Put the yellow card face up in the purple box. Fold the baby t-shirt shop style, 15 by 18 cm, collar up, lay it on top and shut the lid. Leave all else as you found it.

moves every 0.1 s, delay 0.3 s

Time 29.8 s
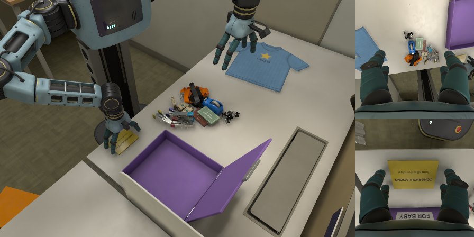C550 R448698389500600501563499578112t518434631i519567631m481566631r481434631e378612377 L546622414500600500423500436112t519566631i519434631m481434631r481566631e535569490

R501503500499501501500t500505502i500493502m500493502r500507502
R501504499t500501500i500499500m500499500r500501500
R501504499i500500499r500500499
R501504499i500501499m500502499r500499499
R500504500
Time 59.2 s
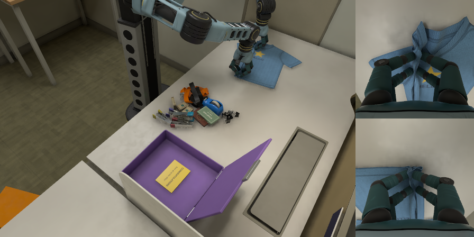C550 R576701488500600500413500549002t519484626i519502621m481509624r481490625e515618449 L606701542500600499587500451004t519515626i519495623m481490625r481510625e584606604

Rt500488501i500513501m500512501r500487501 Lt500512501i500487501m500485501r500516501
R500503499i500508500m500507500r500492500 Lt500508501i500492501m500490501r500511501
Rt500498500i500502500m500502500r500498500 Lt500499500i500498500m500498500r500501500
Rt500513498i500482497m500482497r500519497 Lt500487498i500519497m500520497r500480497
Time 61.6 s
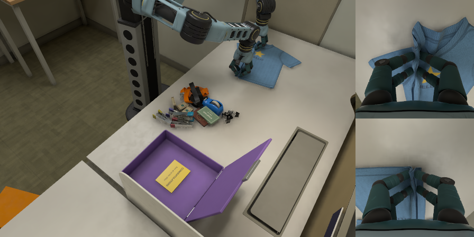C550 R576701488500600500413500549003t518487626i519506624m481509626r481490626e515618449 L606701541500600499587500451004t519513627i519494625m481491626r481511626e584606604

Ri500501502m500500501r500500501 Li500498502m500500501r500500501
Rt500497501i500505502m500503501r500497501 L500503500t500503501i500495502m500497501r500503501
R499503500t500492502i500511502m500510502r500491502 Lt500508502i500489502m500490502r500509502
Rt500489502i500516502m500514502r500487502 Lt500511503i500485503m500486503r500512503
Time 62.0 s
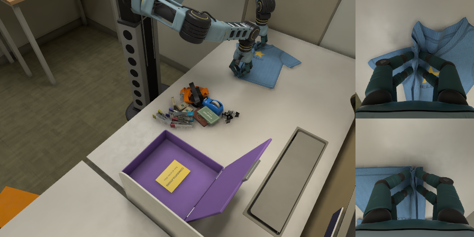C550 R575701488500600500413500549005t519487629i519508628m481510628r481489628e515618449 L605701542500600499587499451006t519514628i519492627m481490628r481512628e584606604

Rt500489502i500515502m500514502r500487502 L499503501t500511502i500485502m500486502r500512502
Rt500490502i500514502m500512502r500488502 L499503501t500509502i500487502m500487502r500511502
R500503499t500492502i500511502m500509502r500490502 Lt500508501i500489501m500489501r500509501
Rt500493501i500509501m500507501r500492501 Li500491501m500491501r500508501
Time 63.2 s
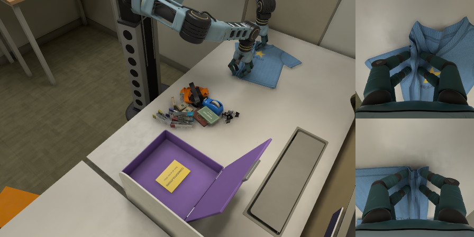C550 R576701488500600500413500549011t519485628i519512627m481511627r481489627e515618449 L606701542500600499587500451005t519512627i519491626m481490626r481509626e584606604

Rt500501501i500499501m500497500r500503500 Lt500499501i500502500m500504500r500496500
Rt500500501i500500501m500498501r500502501 Lt500499501i500500501m500502500r500498500
Rt500500501i500502501m500500501r500500501 Lt500500501i500499501m500500501r500499501
Rt500499501i500502501m500501501r500499501 Lt500501501i500498501m500499501r500500501
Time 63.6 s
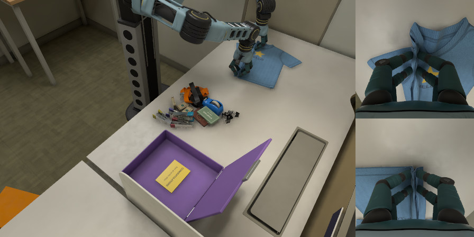C550 R575701488500600500413500549004t518489628i519509627m481510628r481490628e515618449 L606701542500600499587500451005t519512628i519490628m481489628r481510628e584606604

Rt500499501i500502502m500501501r500499501 Lt500501501i500498501m500499501r500501501
Rt500498501i500502502m500502501r500498501 Li500498501m500498501
Ri500502501r500498501 Lt500502501i500498501r500502501
R499502500t500495501i500505501m500504501r500496501 L498502500t500504501i500495501m500496501r500504501
R498502500t500494501i500507501m500506501r500494501 L498501501t500506502i500494502m500494502r500506502
Rt500484502i500517502m500516502r500483502 L498501501t500516502i500484502m500484502r500517502
R498501500t500492502i500508502m500509502r500491502 L498501501t500508501i500492501m500492501r500509501
Rt500483501i500518501m500518501r500482501 Lt500517501i500482501m500482501r500518501
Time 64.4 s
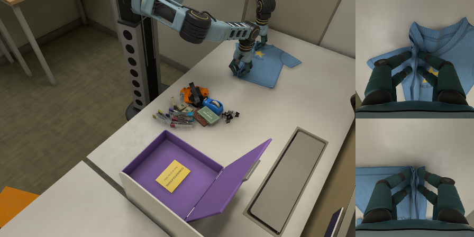C550 R575700488500600500413500549011t518486630i519513629m481513630r481487629e515618449 L605700542500600499587500451011t519514630i519486629m481487629r481513630e584606604

R498502500t500491500i500511500m500511500r500489500 Lt500509500i500490500m500490500r500510500
R498502501t500483499i500518499m500518499r500482499 L498501501t500516500i500483500m500482500r500517500
R498501501t500489500i500513500m500512499 Lr500512499
R498501501t500487500i500515500m500514499r500486499 L498501501t500513499i500485500m500484499r500515499
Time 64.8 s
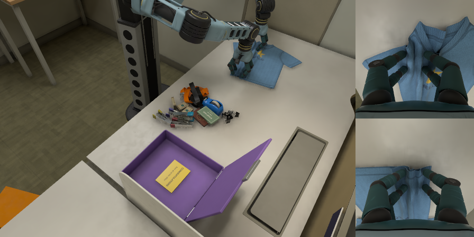C550 R575700488500600500413500549038t518472631i519526631m481527631r481473631e515618449 L605700542500600499587500451038t519528631i519473631m481474631r481527631e584606604

Rt500489499i500513499m500513498r500488499 L498501501t500511498i500487499m500486498r500513498
R497501500i500510499m500504500r500496500 Lt500508499i500490499r500509499
Ri500505500m500497501r500502501 L497500501t500507499i500492499m500492499r500501500
R497500500t500505501i500494501m500493501r500507501 L497500501t500501500i500498500m500499500r500495501
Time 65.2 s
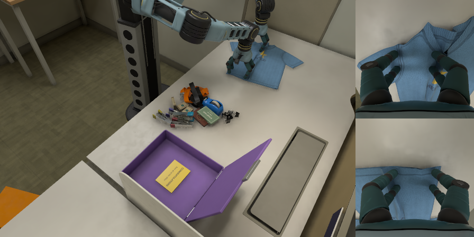C550 R575700488500600500413500549068t518458631i519542631m481542630r481458630e515618449 L605700542500600499587500451068t519542631i519458631m481458630r481542630e584606605

Rt500510501i500486501m500488501r500512501 L498501501t500494501i500508501m500509501r500488501
R497501501t500508501i500489501m500493501r500508501 L498501501r500491501
Rt500500501i500499501m500502501r500499501 Lt500498501i500504501m500504501r500499501
Rt500494500i500508500m500510500r500491500 L498502501t500503501i500498501m500497501r500506501
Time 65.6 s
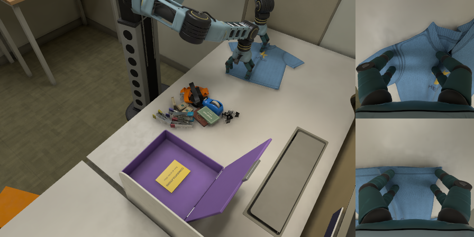C550 R574700488500600500413500549074t518455630i519545631m481541631r481458631e515618448 L604700542500600499587500451081t519548630i519451630m481451629r481545630e584606605

R498502500t500493500i500510500m500511500r500490500 Li500496500r500508500
Rt500494499i500509499m500509499r500491499 Lt500503500i500496500m500496501r500508500
Rt500496500i500507499m500507499r500493499 Lt500502500i500496500m500497501r500506500
R499502500r500495499 Lm500497500r500504500
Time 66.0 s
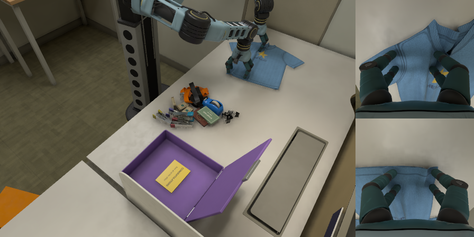C550 R574700489500600500413500549070t518456631i519542631m481542632r481458631e515618448 L604700543500600499587500451074t519545631i519456631m481455631r481542631e584606605

Rr500496500 Lm500498500r500503500
Ri500503500m500499500
Rm500497500r500498500 Lr500501500
Ri500501500r500499500
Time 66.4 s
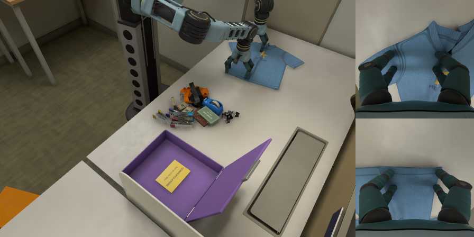C550 R573700489500600500413500549081t518452631i519548630m481550631r481452631e514618448 L604700543500600499587500451079t519547631i519453631m481452631r481549631e584606606

R499500500t500503501i500494501m500494501r500505501 L499501500r500499500
R499497500t500508501i500486501m500488501r500513501 L499498500
R499494500t500512500i500481500m500484500r500518500 L499495500501500500500m500499500
R499492500t500509500i500487500m500489500r500513500 L499492500
R499491500t500516497i500479496m500479496r500521496 L499491501t500491500i500513500m500513500r500487500
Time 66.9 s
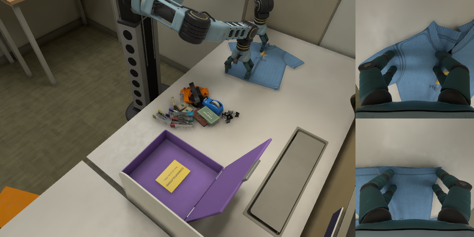C550 R573700489500600500413500549079t518452631i519547631m481546631r481452631e514618448 L603700543500600499587500451079t519548631i519452631m481452631r481549631e584606605

Rt500528493i500464488m500464488r500536488 Lt500479499i500532497m500532497r500468497
Rt500535487i500455477m500455477r500545477 L500497502t500467494i500549487m500549487r500452488
R500499500t500498502i500504502m500504502r500497502 Lt500499500i500501500m500501500r500499500
Rt500486506i500522509m500521508r500480508 L501500501t500499501i500495502m500495502r500505502
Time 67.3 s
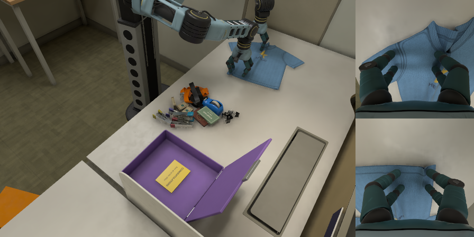C550 R574698489500600500413500549040t518469630i519526630m481526630r481474630e514617447 L604698543500600500587500451069t519543631i519458631m481458631r481543631e584605606

Lr500512504
hold
hold
R499500500 L499500500
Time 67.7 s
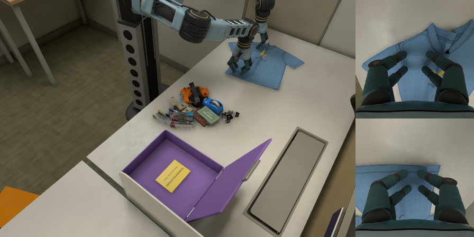C550 R574697489500600500413500549025t518477630i519517629m481519629r481481629e514616448 L604698543500600500587500451037t519529631i519476630m481475630r481525630e584605606

R499502500 L499502500
R499503500 L499503500
R499503500 L498503500
R499503500 L498503500
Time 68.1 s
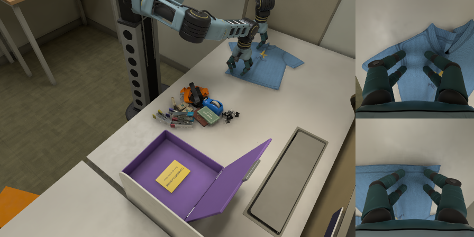C550 R574697489500600500413500549035t518474631i519525631m481526631r481475631e514616448 L604698543500600500587500451036t519526631i519474631m481474631r481526631e584605606

L499503500
R498503499t500507499i500489498m500490498r500511498 L499503500t500492498i500513497m500513497r500487497
R499503499t500503500i500498500m500498500r500502500 L499503500t500481494i500529489m500529489r500471489
R499503499t500510497i500485495m500485496r500515495 L499503500t500472488i500540478m500541478r500459478
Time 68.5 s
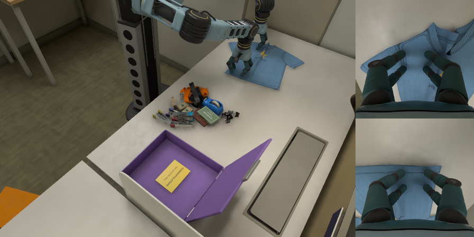C550 R574699489500600500413500549035t518474631i519525631m481526631r481475631e514617448 L604699543500600500587500451036t519526631i519474631m481474631r481526631e584605606

R499502500t500499501i500503501m500502501r500497501 L499503500t500480492i500527485m500528485r500472485
R499502500 L499502500t500491498i500511496m500514494r500486495
R499503500 L499502500t500496501i500505500m500507499r500493499
R499503500t500497501 L499503500t500499501i500501501m500503500r500497500
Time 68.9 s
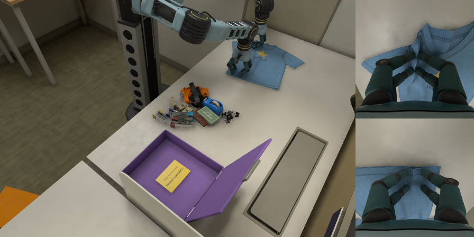C550 R574700489500600500413500549019t518481629i519516629m481517629r481483629e514617448 L604701543500600500587500451001t519511626i519494625m481492626r481508626e584606606

Rt500497501i500504501m500503501r500497501 Lt500499501i500500501m500502500r500498500
Rt500496501r500496501 Lt500501501i500499502m500500501r500500501
Rt500499500i500501500m500501500r500499500 L499503500i500498502m500499501r500501501
R499502500m500500501 Lt500504502i500496502m500496502r500504502
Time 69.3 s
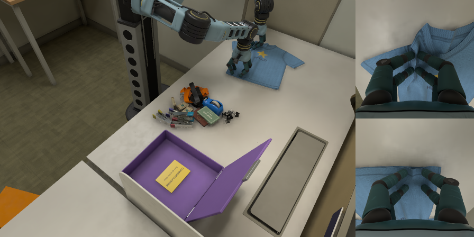C550 R574700489500600500413500549026t518479631i519521631m481521631r481479631e515618448 L604701543500600500587500451002t519511628i519493627m481492628r481508628e584606605

Rt500501500i500499500m500499500r500501500 L499503501t500507502i500491502m500491502r500508502
Rt500505499i500492498m500492498r500508498 L499502501t500509503i500488503m500488503r500511503
Rt500510497i500485495m500485495r500515495 Lt500510503i500488503m500488503r500512503
Rt500512496i500483494m500483494r500517494 Lt500509502i500489502m500489502r500511502
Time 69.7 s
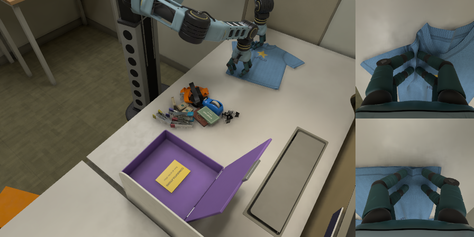C550 R574700489500600500413500549026t518478631i519521630m481521631r481479631e515618448 L604701543500600500587500451004t519512629i519491628m481491628r481510628e584606605

R499502500t500506498i500491497m500491497r500509497 Lt500508501i500490502m500491502r500509502
Rt500501501i500499501m500499501r500501501 L499503501m500492502r500508502
R500501500t500499502i500503503m500502502r500498502 Lt500505501i500493501r500507502
Rt500498502i500504503m500503502r500497502 L499503501m500494501
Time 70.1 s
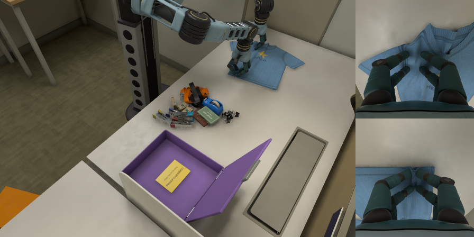C550 R574701489500600500413500549003t518489628i519507626m481508627r481492627e515618448 L604700543500600500587500451022t519520631i519481630m481481630r481519630e584606606

R500502500r500497502 Lt500497499i500504499m500503499r500497499
R499503500m500503502 L500502500t500491497i500515496m500513496r500487496
Ri500503501 Lt500485495i500524492m500522492r500478492
R499502500r500497502 L499502500t500485495i500523491m500522491r500478491
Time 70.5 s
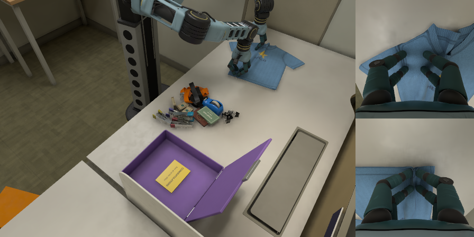C550 R574700489500600500413500549005t518489629i519509629m481510628r481490628e515618448 L604700543500600500587500451031t519523631i519476631m481478631r481521631e584606606

Rm500503502 L499501500t500493498i500511496m500511496r500490496
Rt500497502i500503502 L499501500t500498501i500502500m500505499r500495499
Rm500503501 L499501500t500500501i500499501m500502500r500498500
R499502500t500498501 L499502500t500501501i500498502m500500501r500500501
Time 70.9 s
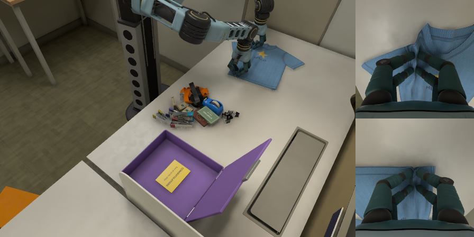C550 R574700489500600500413500549006t518488629i519510629m481511629r481489629e515618448 L604701543500600500587500451002t519511627i519494626m481491627r481508627e584606605

Rt500499501 Lt500502501i500497502m500499501r500501501
Li500496502m500498501r500502501
Lt500503502m500498502r500502502
Rt500497501i500503501m500502501r500497501 Li500495502m500496502r500504502
Rt500495501i500505501m500505501r500495501 Lt500505502i500493502m500493502r500507502
R499502500t500494501i500507501m500506501r500493501 Lt500506502i500492502m500491502r500509502
Rt500494501i500507501m500506501 Lt500506502i500492502r500509502
Rt500495501i500507501m500505501r500494501 Lt500506502i500493502m500493502r500508502
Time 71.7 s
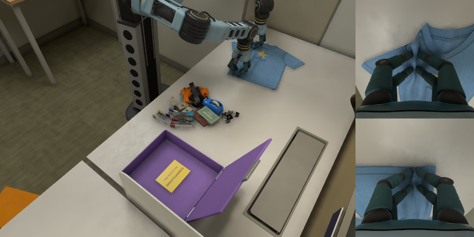C550 R574700489500600500413500549008t518488630i519512630m481513630r481488630e515618448 L604700543500600500587500451007t519512629i519489629m481490629r481510629e584606606

Rt500499500i500501500m500501500r500499500 L500503501t500503501i500497501m500497501r500503501
Rt500506498i500491497m500491497r500509497 L500502501t500495499i500508498m500508498r500492498
Rt500513495i500480492m500480492r500520492 Lt500488496i500519493m500519493r500481493
Rt500519491i500472485m500472485r500529485 Lt500482492i500527486m500527486r500473486
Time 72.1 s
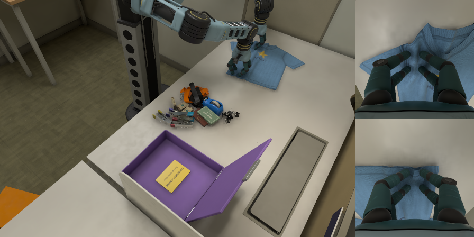C550 R574700489500600500413500549018t518483631i519517631m481517631r481483631e515618448 L604700543500600500587500451017t519516630i519483630m481484630r481516630e584606605

Rt500518490i500473483m500473483r500527483 Lt500483491i500525485m500526485r500474485
Rt500521488i500468477m500468477r500532477 L498501500t500477487i500532477m500533476r500467476
R499501500t500522487i500468476m500467476r500533475 L498502500t500477486i500533476m500534475r500466474
Ri500468476 Lr500465474
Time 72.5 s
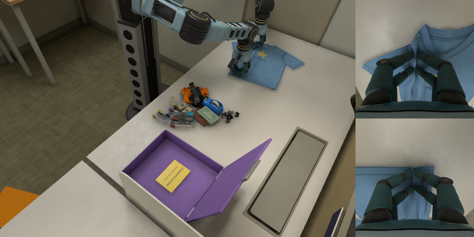C550 R574701489500600500413500549000t518491627i519507627m481508627r481492628e515618448 L604701543500600500587500451001t519510628i519493628m481492628r481508628e584606606

R499502500 Li500533475
hold
Lm500534474
hold
R499502500 L499503500
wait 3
R499500499 L499499500
R500497499 L499497500
R500494499 L499494500
R500491500 L500491500
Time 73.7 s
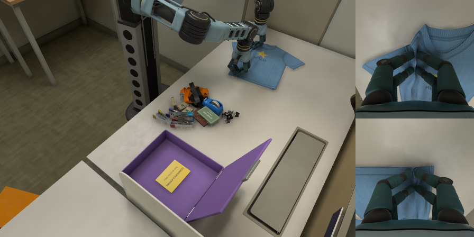C550 R574701489500600500413500549000t518491627i519507627m481508627r481492628e515618448 L604701543500600500587500451000t519509628i519493628m481492628r481508628e584606605

R499488500 L500488500
R499485499 L500485499
R500484499 L500484499
R500484499 L500484499
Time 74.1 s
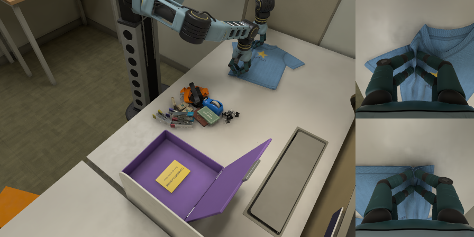C550 R574699489500600500413500549000t518491627i519507627m481508628r481492628e514617448 L604699543500600500587500451000t519509628i519493628m481492628r481508628e584606606

R500484500 L500484499
R500485500 L500484499
R499489500 L500489500
L499494500
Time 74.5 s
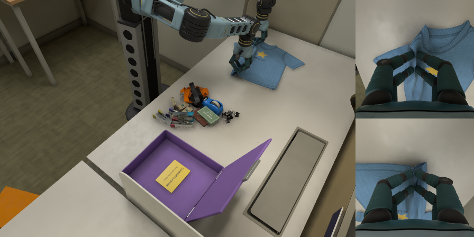C550 R574694488500600500413500549000t518491627i519507627m481508628r481492628e514615447 L605694543500600500587500451000t519509628i519493628m481492628r481508628e583604607

hold
hold
L499499500
hold
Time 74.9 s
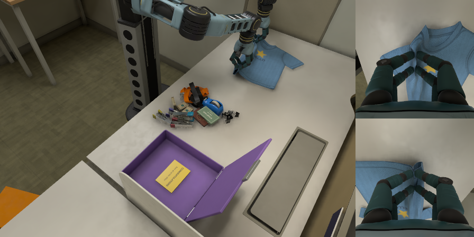C550 R574690488500600500413500549000t518491627i519507627m481508628r481492628e514613446 L605690543500600500587500451000t519509628i519493628m481492628r481508628e583602608

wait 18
R499489499 L499489500
R499478499 L500478500
R499470498 L500470500
R499468499 L500468501
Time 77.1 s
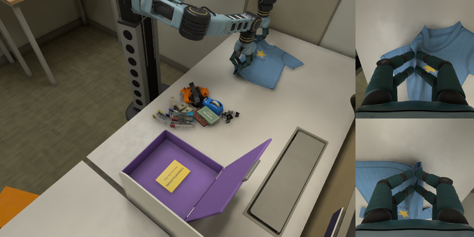C550 R574690488500600500413500549000t518491627i519507627m481507627r481492628e514613446 L605690543500600500587500451000t519509628i519493628m481492628r481508628e583602608

R500468498 L500468501
R500468499 L501468500
R498468499 L499468501
R496467501 L497467502e496485505
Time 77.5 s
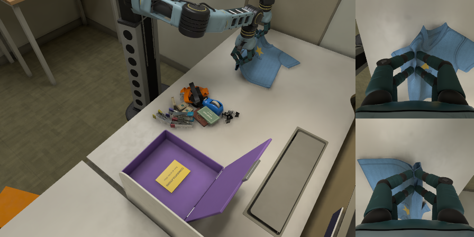C550 R574682488500600500413500549000t518491627i519507627m481507627r481492628e513609445 L605682543500600500587500451000t519509628i519493628m481492628r481508628e582599611

R495467502 L495467502
R495467502 L495467502
R495467502 L495467502
R495467502 L496467502
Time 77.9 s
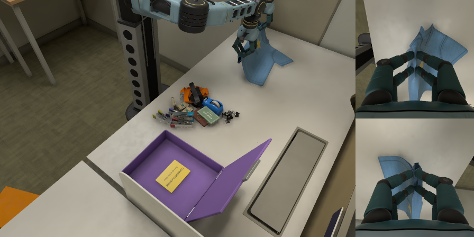C550 R574671488500600500413500549000t518491627i519507627m481507627r481492628e512604444 L605671543500600500587500451000t519509628i519493628m481492628r481508628e581595613

R495467502 L495467502
R495467502 L495467502
R494468502 L494468502
R493470502 L494469503
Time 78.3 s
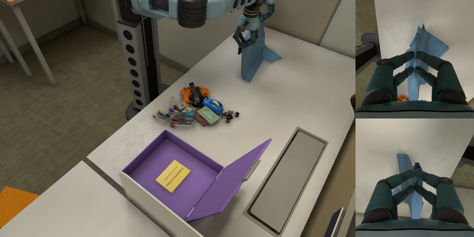C550 R573660489500600500413500549000t518491627i519507627m481507627r481492628e511599443 L604660544500600500587500451000t519509628i519493628m481492628r481508628e579591615

R493471503 L493470503
R493471503 L493470503
R493470504 L492471503
R492470503 L492470504
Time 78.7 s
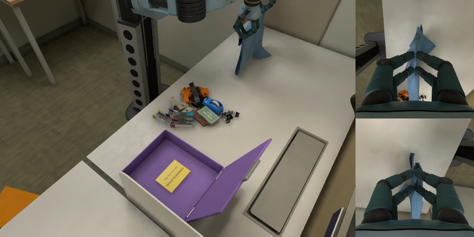C550 R572649489500600500413500549000t518491627i519507627m481507627r481492628e510595443 L603649545500600500587500451000t519509628i519493628m481492628r481508628e578587617

R492471503 L492471504
R492471503 L493471503e495489501
R493476503e498487503 L493476503e496490500
R494480503 L494480502
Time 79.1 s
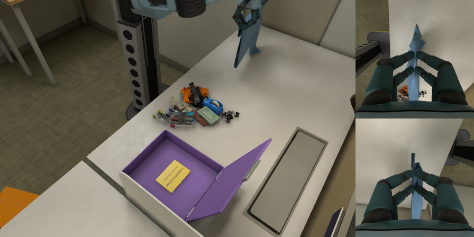C550 R570639491500600500413500549000t518491627i519507627m481507627r481492628e509590443 L601639546500600500587500451000t519509628i519493628m481492628r481508628e576585619

R494484502 L494483502
R495485502 L495485502
R494485502 L495485503
R495486502 L495485502
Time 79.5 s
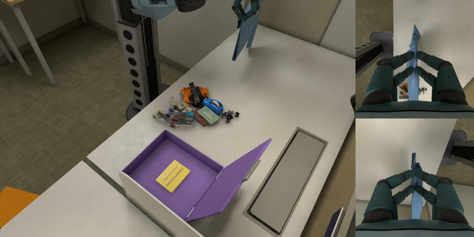C550 R567630492500600500413500549000t518491627i519507627m481507627r481492628e508586444 L599630547500600500587500451000t519509628i519493628m481492628r481508628e575581620

R496490502
L497494501
R498498500 L498498500
hold
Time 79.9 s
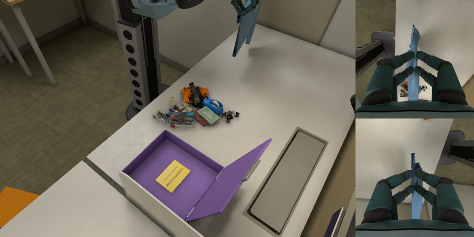C550 R566625492500600500413500549000t518491627i519507627m481507627r481492628e508584445 L597625548500600500587500451000t519509628i519493628m481492628r481508628e574580620

hold
hold
hold
hold
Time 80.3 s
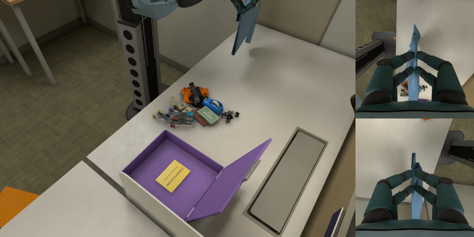C550 R566624493500600500413500549000t518491627i519507627m481507627r481492628e507583445 L597624548500600500587500451000t519509628i519493628m481492628r481508628e574580620

hold
hold
hold
hold
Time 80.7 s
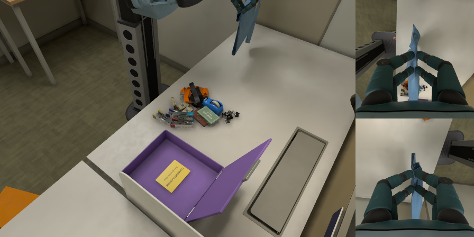C550 R566624493500600500413500549000t518491627i519507627m481507627r481492628e507583445 L597624548500600500587500451000t519509628i519493628m481492628r481508628e574580620

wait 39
R499504499 L500504499499500499500
R501509498499500498500 L501509499499500498500
R502513498 L502513498499500498500
R502514498498500497500 L502514499499500498500
R501514498 L502514498498500497500
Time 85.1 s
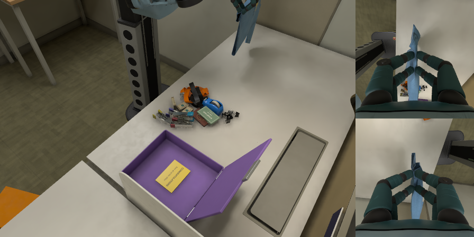C550 R566625493500600500413500549000t518491627i519507627m481507627r481492628e507583445 L597625548500600500587500451000t519509628i519493628m481492628r481508628e574580620

R502514498498500497500 L502513498498500497500
R506514496499500497500 L505513496498500497500
R510514493499500497500 L510513494499500497500
R513514491499500497500 L513514492499500497500
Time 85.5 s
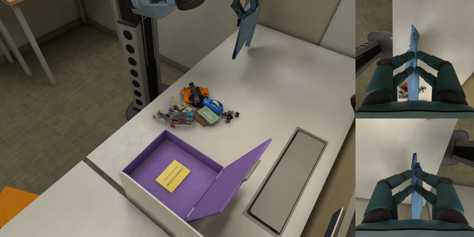C550 R567630492503600498413503549000t518491627i519507627m481507627r481492628e507585444 L598630547503600498587497451000t519509628i519493628m481492628r481508628e574582621

R514514491498500497500 L515514491498500497500
R514513491498500497500 L515514491498500497500
R514513491498500496500 L514513491498500496500
R514513491498500496500 L514513491498500496500e504501491
